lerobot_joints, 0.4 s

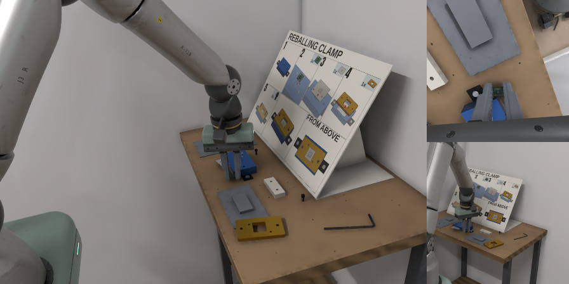R joints -23 32 -1 107 1 41 -48, 503 191 23, 0 0 -100, -94 35 0, 14. Torso joints 488. Camera 332 -482 482, 17 86 -47, 96 -25 -11
{"j1.pos": -23.4, "j2.pos": 32.0, "j3.pos": -1.3, "j4.pos": 106.6, "j5.pos": 1.1, "j6.pos": 41.3, "j7.pos": -48.1, "grip.pos": 13, "t1.pos": 488.5}

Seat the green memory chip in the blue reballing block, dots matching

{"j1.pos": -23.2, "j2.pos": 31.8, "j3.pos": -1.3, "j4.pos": 107.0, "j5.pos": 1.1, "j6.pos": 41.1, "j7.pos": -48.3, "grip.pos": 8, "t1.pos": 488.5}
